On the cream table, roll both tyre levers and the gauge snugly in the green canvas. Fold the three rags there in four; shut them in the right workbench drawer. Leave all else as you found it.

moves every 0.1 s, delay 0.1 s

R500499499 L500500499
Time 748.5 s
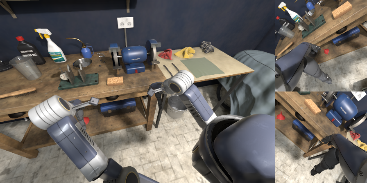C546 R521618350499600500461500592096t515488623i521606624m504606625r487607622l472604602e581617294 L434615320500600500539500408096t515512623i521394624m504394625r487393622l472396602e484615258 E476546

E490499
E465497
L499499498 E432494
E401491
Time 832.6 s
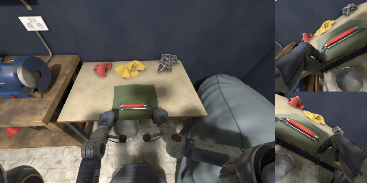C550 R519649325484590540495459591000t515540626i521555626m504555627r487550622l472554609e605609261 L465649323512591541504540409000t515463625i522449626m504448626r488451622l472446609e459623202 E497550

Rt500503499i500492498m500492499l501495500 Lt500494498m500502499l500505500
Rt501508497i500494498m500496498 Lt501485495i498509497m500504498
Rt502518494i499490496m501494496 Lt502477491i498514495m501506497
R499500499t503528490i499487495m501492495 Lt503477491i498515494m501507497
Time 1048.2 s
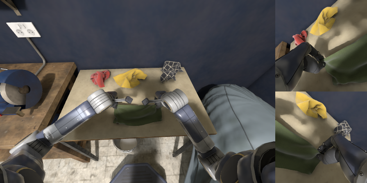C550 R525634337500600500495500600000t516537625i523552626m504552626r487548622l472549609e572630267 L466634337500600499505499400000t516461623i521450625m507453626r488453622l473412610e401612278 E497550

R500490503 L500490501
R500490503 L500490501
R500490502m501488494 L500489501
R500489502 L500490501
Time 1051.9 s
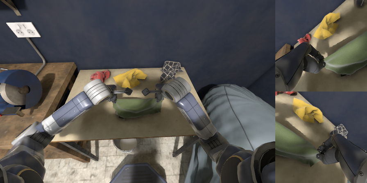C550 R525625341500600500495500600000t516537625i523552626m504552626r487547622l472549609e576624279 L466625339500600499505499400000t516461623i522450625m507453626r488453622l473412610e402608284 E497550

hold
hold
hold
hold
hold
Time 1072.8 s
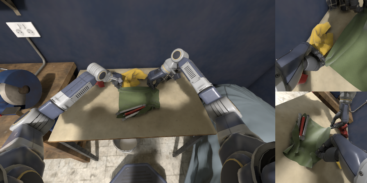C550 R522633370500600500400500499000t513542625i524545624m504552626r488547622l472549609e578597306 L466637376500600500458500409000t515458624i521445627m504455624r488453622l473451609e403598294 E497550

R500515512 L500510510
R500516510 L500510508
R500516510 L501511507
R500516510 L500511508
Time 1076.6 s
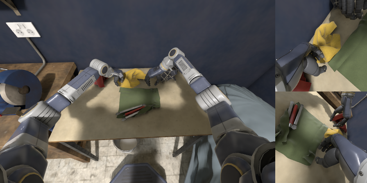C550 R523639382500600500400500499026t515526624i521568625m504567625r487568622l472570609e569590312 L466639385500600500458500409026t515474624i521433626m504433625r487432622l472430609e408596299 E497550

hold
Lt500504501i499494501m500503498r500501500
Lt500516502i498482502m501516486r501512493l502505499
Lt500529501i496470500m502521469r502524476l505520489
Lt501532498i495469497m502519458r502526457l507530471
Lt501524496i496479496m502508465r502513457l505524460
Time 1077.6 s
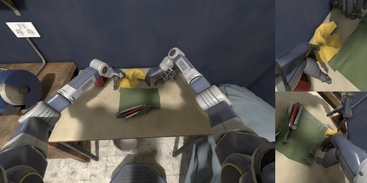C550 R523639382500600500400500499026t515526624i521568625m504567625r487568622l472570609e569590312 L466639385500600500458500409071t515512623i515394624m506457576r490460567l479462564e408596299 E497550

R502498488500499500500t500493500i500507500m500507500r500507500l500507500 L500497488500495498500t500489502i499511502m500499498e494502495
R504498478500498500500i500506500 L500496479499490496500t500487501i500512501e489507488
R504497473500498500500 L501495474499488494500t500489497i500514495l500500499e489511485
R504497472 L501495473499488494500t500490492i500511491e491512485
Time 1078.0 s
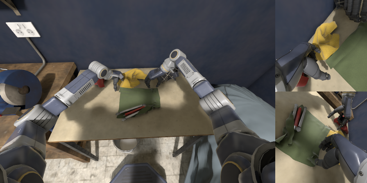C550 R525638373500600501400500496040t515520624i521574625m504574625r487575622l472577609e576595308 L466637377507600500471502404047t515496623i515412623m506456574r490460566l479461560e404599294 E497550

R505498473500499500500 L500495474499487495500t500489486i501513483e493512485
R505498474499498500500 L500495475499487495500t501490485i501511487e495512486
R504497475499498500500 L501495475499488494500t501488489i501510492e496513485
R504497474500498500500 L501495474499488494500t500493496i499498500e497513485
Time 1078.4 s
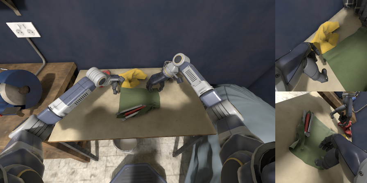C550 R526637362500600500400500494040t515519624i521574625m504574625r487575622l472577609e583601300 L467635366516599501491502400026t516482607i516426608m506456574r490460566l479461560e401604287 E497550

R505498473500498500500 L500495474498488495500t500496498i500502499m500500499r500500499l500500499
R505498474 L500495474498488495500t501498499i501504499m499500500r500501500l500501500
R504497474499499500500 L501495474499488494500t501497499i501507499m500500501l500500501
R504497476499498500500 L500496476499489495500m500500501r500500501l500500501
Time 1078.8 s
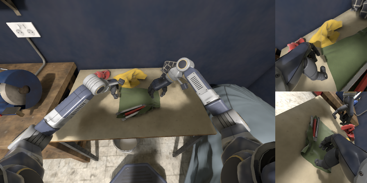C550 R528636352500600500400500492040t515519624i521574625m504574625r487575622l472577609e587606293 L467633356523597503507501400021t517479606i517429608m506456574r490460566l479461560e400611280 E497550

R503498485 L500498485499493497500t500498500
hold
R499500499 Lt500501500i500502500l500500499
L500499500t500497499i501506498m500500498r500500498l500500498
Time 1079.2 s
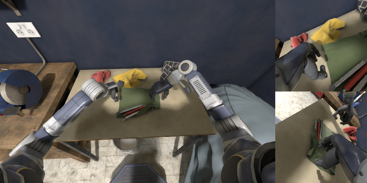C550 R529636349500600500400500491040t515519624i521574625m504574625r487575622l472577609e588608291 L467633353526597503514500401019t517477606i517431608m506456575r490460566l478461560e401613277 E497550

R499500499500499500500t500503500i500496500m500497500r500497500l500496500 Lt500499500i500500499m500500499r500500499l501500500
R497504499500496500500t500507499i500497499m500498499 Li500498500
R495509499500493500500t500503500i500497500m500497500r500497500 Lm500500501r500500501l500500501
R493511499500491500500t500506499i500497500
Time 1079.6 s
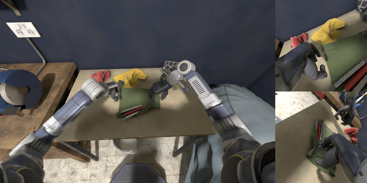C550 R527638349500600500401500485032t515524624i521571625m504572625r487572622l472573609e587608292 L467633353525597503513500401017t517476606i517431607m506457574r490460566l479461560e401613278 E497550

R492511499500491500500t500499500i500500501
R492511499501491500500
R494510499501492500500i500501500
R496509499500495500500
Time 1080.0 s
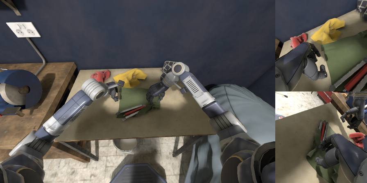C550 R524644349500600500404500471032t515523624i521571626m504571625r487571622l472573609e584607294 L467633353525597503513500401018t517476606i517430608m506457574r490460566l478461560e401613277 E497550

R499507500
R500506499
R500506499
R500506499e501499500
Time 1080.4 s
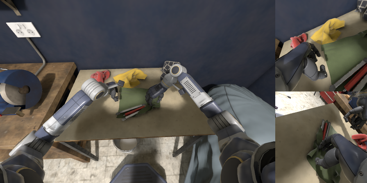C550 R524647349500600500404500471032t515523624i521571625m504571625r487571622l472573609e583608294 L467633353525597503513500401018t517476606i517430608m506457574r490460566l478461560e401613277 E497550

R500506499
R500506499
R500506499
R500504499
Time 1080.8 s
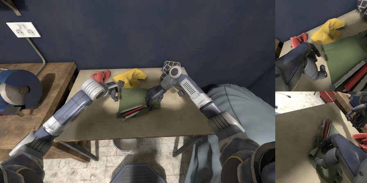C550 R524649349500600500404500471032t515523624i521570625m504571625r487571622l472573609e583608294 L467633353525597503513500401018t517476606i517430608m506457574r490460566l478461560e401613277 E497550

hold
hold
hold
Rt500504500i500496500m500495500r500495500l501495500
R500500499
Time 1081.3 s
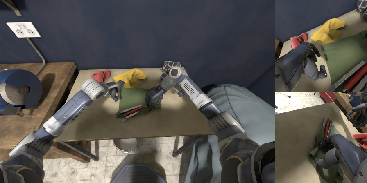C550 R524650349500600500404500471032t515523624i521570625m504571625r487571622l472573609e583609294 L467633353525597503513500401018t517476606i517430608m506457574r490460566l478461560e401613278 E497550

Ri500496500m500495500r500495500l500495500
Rt500503500i500495500m500495500r500495500l500495500
Rt500503500m500495500r500495500l500495500
Rt500503500i500495500m500495500r500495500l500495500
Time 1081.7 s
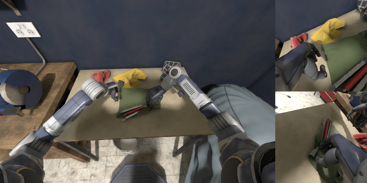C550 R524650349500600500404500471023t515527624i521566625m504564625r487564622l472566609e583609294 L467633353525597503513500401018t517476606i517430608m506457574r490460566l478461560e401613278 E497550

Rt500503500i500495500m500495500r500495500l500495500
Rt500504500i500494500m500495500r500495500l500495500
Ri500493500m500495500r500495500l500495500
Rt500505500i500492499m500494500r500495500l500495500
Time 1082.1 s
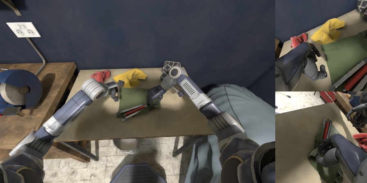C550 R524649349500600500404500471015t515530624i521563626m504558626r487558622l472560609e583609294 L467633353525597503513500401018t517476606i517430608m506457574r490460566l478461560e401613278 E497550

R501500499t501505500m500494500r500494500l500495500
Rt501505500i499497499m500494500r500494500l500495500
Rt501506500m500494499r500494500l500495500
Rt501506500m500494499r500495500l500495500
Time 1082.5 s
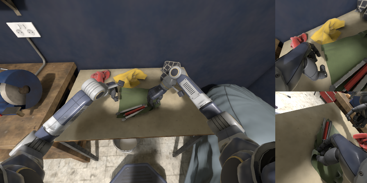C550 R524649349500600500404500471007t514533625i521559626m504551626r487551622l472554609e583609294 L467633353525597503513500401018t517476606i517430608m506457574r490460566l478461560e401613278 E497550

Rt501507500
Rt501508499
Rt501509499
Rt501509499
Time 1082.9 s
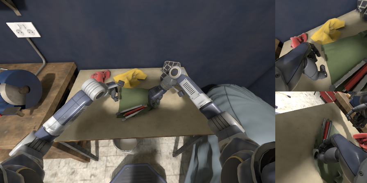C550 R524649349500600500404500471000t515539625i521559626m504548626r487547622l472549609e583609294 L467633353525597503513500401018t517476606i517430608m506457574r490460566l478461560e401613278 E497550

hold
Rt500505498i500496499
Rt500509496i500493498m501496498
Rt501513495i500491498m501495498
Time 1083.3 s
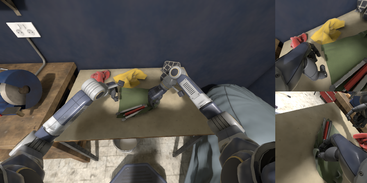C550 R524649349500600500404500471000t515541625i521558626m504548626r487547622l472549609e583609294 L467633353525597503513500401018t517476606i517430608m506457574r490460566l478461560e401613278 E497550

hold
Ri500493498
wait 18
R500498499t501515494i499492497m500495497
R501496499t501522491i499488495m500493496
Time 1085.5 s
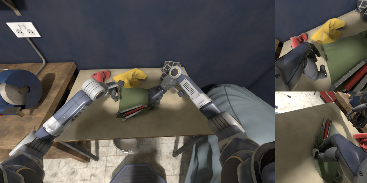C550 R524649349500600500404500471000t516542625i521557626m504548626r487547622l472549609e583608294 L467633353525597503513500401018t517476606i517430608m506457574r490460566l478461560e401613277 E497550

R501494499t502523490
R501493498m501495497
R501490496
R502488494
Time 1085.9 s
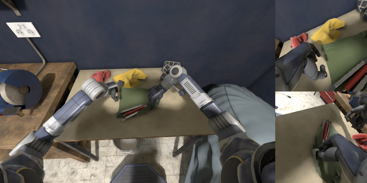C550 R524645348500600500404500471000t516545624i522558626m504544624r487547622l472549609e584608294 L467633353525597503513500401018t517476606i517430608m506457574r490460566l478461560e401613277 E497550

R503487493
R503488493
R501492495
hold
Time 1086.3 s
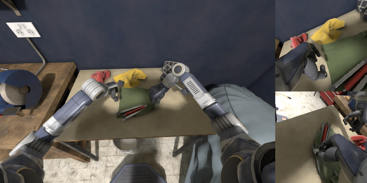C550 R525642346500600500404500471000t516546624i522558626m504544624r487547622l472549609e585608293 L467633353525597503513500401018t517476606i517430608m506457574r490460566l478461560e401613278 E497550

hold
hold
hold
hold
hold
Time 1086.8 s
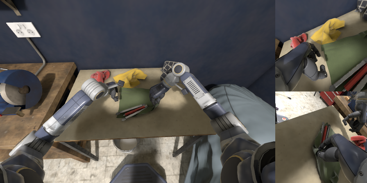C550 R525642346500600500404500471000t516546624i522558626m504544624r487547622l472549609e585608293 L467633353525597503513500401018t517476606i517430608m506457574r490460566l478461560e401613277 E497550

hold
hold
hold
R501499498500500501500
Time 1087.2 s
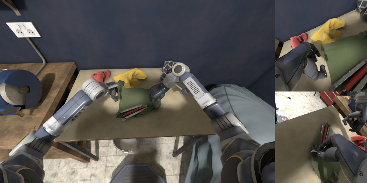C550 R525642346500600500404500471000t516546623i522558626m504544624r487547622l472549609e585608293 L467633353525597503513500401018t517476606i517430608m506457574r490460566l478461560e401613277 E497550

R502499495499502504500 L504500497500499501500
R503499491498504507500 L507500496500497501500
R503498489498504508500 L509500495500497502500
R504498489498504508500 L509500495500497502500
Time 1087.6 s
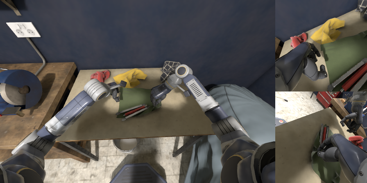C550 R526641343491600498404491475000t516546623i522558626m504544624r487547622l472549609e586611288 L469633352524597504516500401018t517476606i517430608m506457574r490460566l478461560e403613279 E497550

R503498490498505508500 L509500495500497502500
R503499490498505508500 L509500496500497501500
R503499489498504509500 L509500496500497501500
R503499489498504509500 L509501495500497502500
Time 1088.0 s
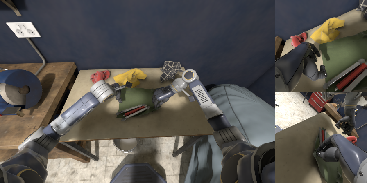C550 R527641339478598496404478482000t516546623i522558626m504544624r487547622l472549609e587617280 L473633350522598505521500402018t517476606i517430608m506457574r490460566l478461560e406613282 E497550

R503502490498504508500 L509502495500497502500
R503505491499504507500e499509484 L509503494499497501500
R502506491499503507500 L509503494499497501500
R502506491499503508500 L509503494500497501500
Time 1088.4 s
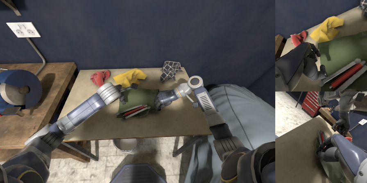C550 R527643334465594496407465489000t516546623i522558626m504544624r487547622l472549609e586622272 L478635348519598505526500403018t517476606i517430608m506457574r490460566l478461560e409614285 E497550

R502506491499504508500 L509503495500498501500
R502506491499504507500 L509503494500498501500
R502506491500503507500 L508503494500497501500e506499506
R502506491500503508500 L509503494500497500500
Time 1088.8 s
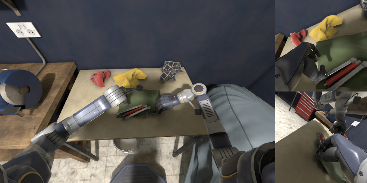C550 R528645331456590498411456494000t516546623i522558626m504544624r487547622l472549609e582627265 L481636346517598506529500404018t517476606i517430608m506457574r490460566l478461560e413614287 E497550

R502506491499504508500 L509503495500497501500
R501506491499504507500 L508503495
L505502496500499500500
R500501498500500501500 L501500498500499500500
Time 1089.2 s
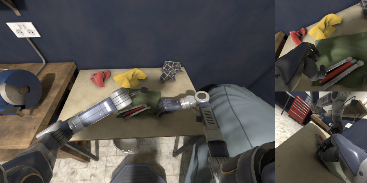C550 R528647329447585499415447499000t516546623i522558626m504544624r487547622l472549609e578630259 L484637344516598506532501405018t517476606i517430608m506457574r490460566l478461560e416614288 E497550

hold
hold
hold
hold
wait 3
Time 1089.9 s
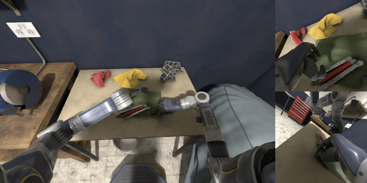C550 R528647329447585499415447498000t516546623i522558626m504544624r487547622l472549609e578630259 L484637344516599506533501405018t517476606i517430608m506457574r490460566l478461560e416614289 E497550

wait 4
Lt500500501i500499502m500500501
Lt501505509i499492511m499499512r499500503l501500501
Lt503516516i500478517m498487533r499498526l502503513
Lt498529516i502471514m498456547r497473550l499491537
Lt498529508i504477506m499443537r495444550l493460546
Li504490500m500450517r498437528l491434528
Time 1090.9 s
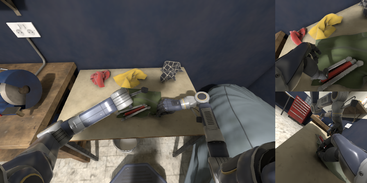C550 R528647329447585499415447498000t516546623i522558626m504544624r487547622l472549609e578630259 L484637344516599506533501405066t517498625i518403626m504432618r488449606l479461587e416614289 E497550

Li503495499m500479502l492447507
Lt499504499m500491499r502485498l499474495
Lr501494499l501492496
Lt499499500i500499500m500501500r500499500l502498499
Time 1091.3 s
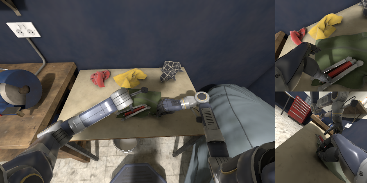C550 R528647329447585499415447498000t516546623i522558626m504544624r487547622l472549609e578630259 L484637344516599506533501405096t515511623i521396625m504396625r488396622l471400605e416614289 E497550

L500500499t500486501i500509501m500511500r500509500l501507503
L500501499499500502500t500486501i500512501m500513500r500512500l500510505
L501502499498500503500t500486500i500512500m500512500r500511500
L501502499499500502500t500488500i500510499m500512500r500512500l500508502
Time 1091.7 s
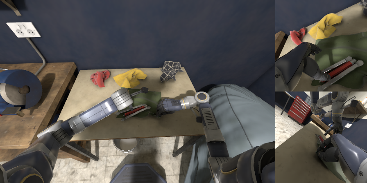C550 R528647329447585499415447498000t516546623i522558626m504544624r487547622l472549609e578630259 L484638344514599505533500405078t515499624i521406626m504406625r488405622l472406608e417614290 E497550

L501502499499500502500t500486500i500511500m500512500r500512500l500514501
L501502498499499503500t500486500i500512500m500512500r500512500l500514501
L500501499499499503500t500488500i500512500m500512500r500512500l500512500
L500501499499500503500t500491500i500512500m500512500r500512500l500505500
